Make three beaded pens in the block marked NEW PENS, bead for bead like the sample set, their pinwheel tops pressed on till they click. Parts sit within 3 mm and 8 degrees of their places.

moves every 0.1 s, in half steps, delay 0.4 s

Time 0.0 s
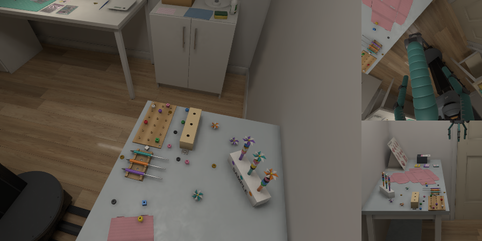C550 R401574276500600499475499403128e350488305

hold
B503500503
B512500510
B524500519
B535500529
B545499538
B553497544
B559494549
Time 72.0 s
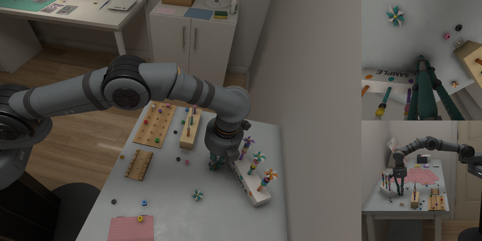C550 R530657334500600500403500525014e473566332

R496460510
R489438529
R483424550
R476420568
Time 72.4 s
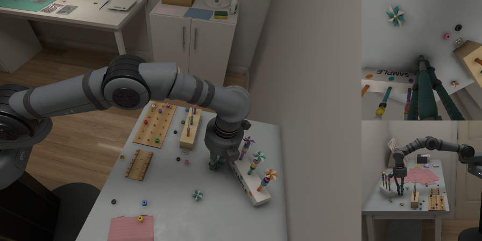C550 R530655334500600500403500525013e473565332

R472422576
R471428580
R471432583
R469436587
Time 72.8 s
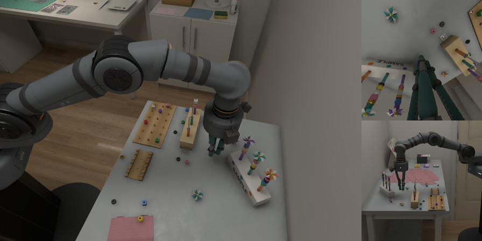C550 R528642342501600500403501525013e470558336

R469442590
R468450591
R469462587
R477478567
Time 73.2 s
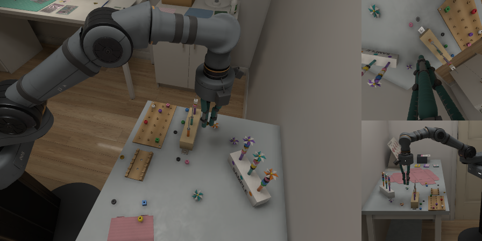C550 R521624362501600500403501525013e463549349

R484490546
R492498523
hold
hold
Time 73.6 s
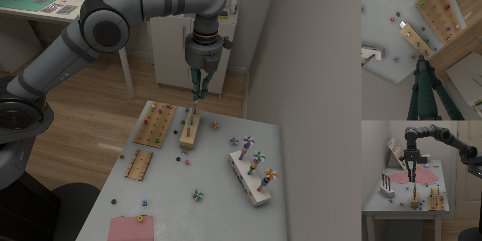C550 R515615380501600500403501525013e459549359

hold
R506512508
R509522514
R509524511
R504516504501500499500
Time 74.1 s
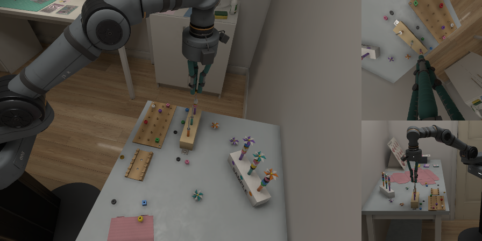C550 R514615383500600500403500525013e459550361

R501512499
R501512499
R501522499
R500530500
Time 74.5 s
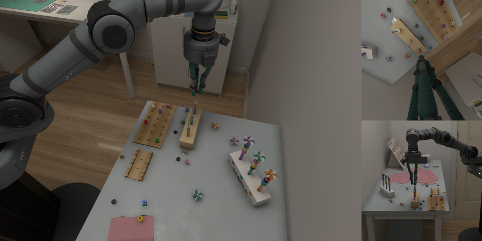C550 R515619385500600500403500525014e460553363

R501526499
R500518500
hold
R500502500
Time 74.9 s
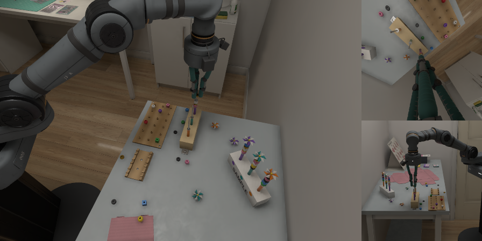C550 R515622385500600501403500525014e460552362

hold
hold
R500500500500500500513
hold
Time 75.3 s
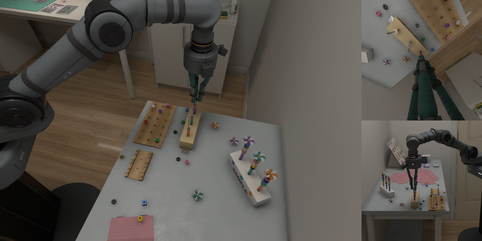C550 R515627385501600501403500525013e460551362

hold
hold
hold
hold
R499494501
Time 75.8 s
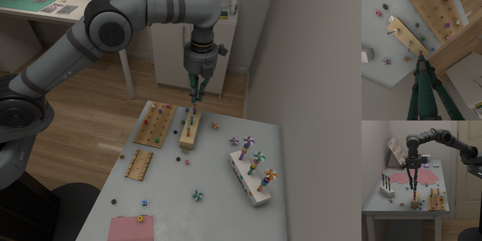C550 R515627385501600501403500525017e460551362

R497482506
R491484521500494500500
R480500541500484500500e491500519
R474530550497466500500e486502526
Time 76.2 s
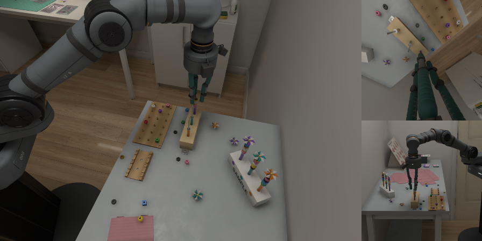C550 R515627385501600501403500525027e460551362

R476564546497446497500e489504523
R480588539499436499500e495512520
R489596523499436499500
R495584514501452499500
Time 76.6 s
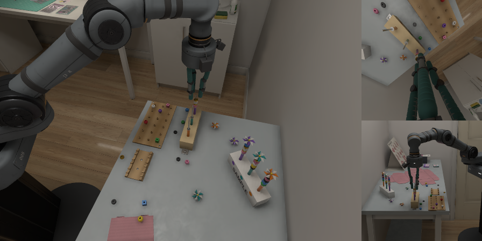C550 R512625391501600501401501516027e458551366

R499564504501476499500
R501538499
R500514500
hold
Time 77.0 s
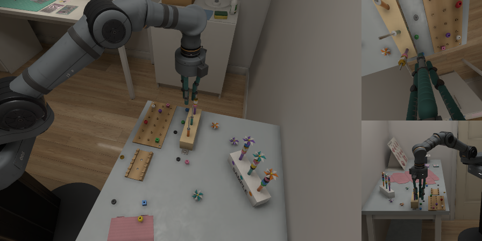C550 R508644398501600498404501471027e458556370

hold
hold
R502514504
R502526507
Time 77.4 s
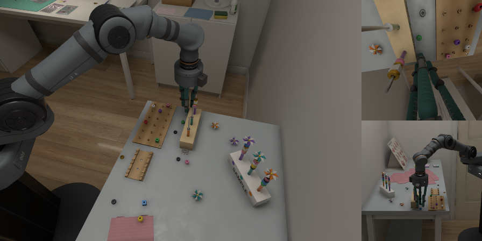C550 R508651398502600499406502465027e459557370

R500528506
R501520501
R500510500
R500502500
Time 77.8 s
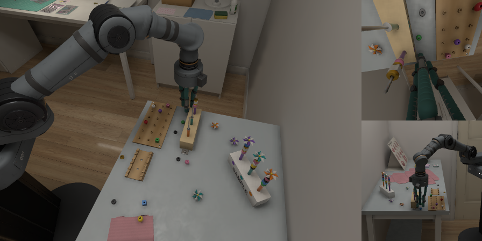C550 R508652399502600499406502465027e459558370

R500500500
R500500500500500500474
hold
hold
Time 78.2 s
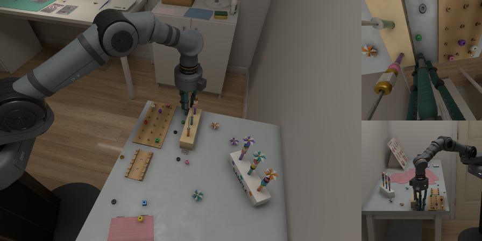C550 R508657399502600499406502465027e460560371

hold
hold
hold
hold
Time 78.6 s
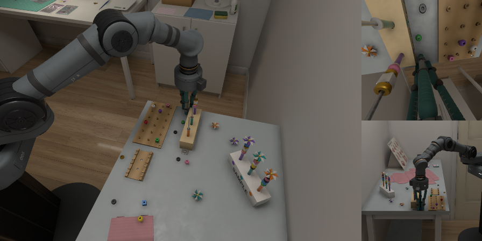C550 R508657399502600499406502465015e460560371

hold
R500498500
R500484500
R500464500
